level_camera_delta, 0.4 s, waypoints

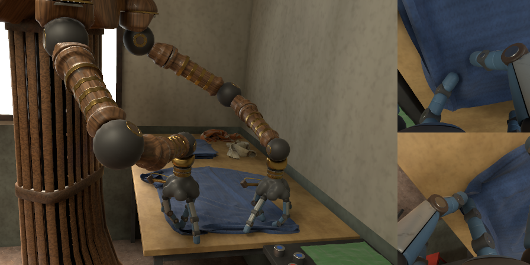R -25 637 1153, 0 100 0, 85 0 53, 0, tips 0 -5 180, 116 0 177, -1 10 184, -116 0 177. L 309 667 1264, 0 100 1, -72 0 69, 32, tips 0 26 176, 143 0 160, 0 -25 176, -143 0 160. Base. Camera 1484, 2 26 97, 100 -7 0

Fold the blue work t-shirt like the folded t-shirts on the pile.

R485504492500510500500t500511493i500500500m501479489r500500500 L499504500500500500509t500504502i500500500m500495502r500500500 B500500500
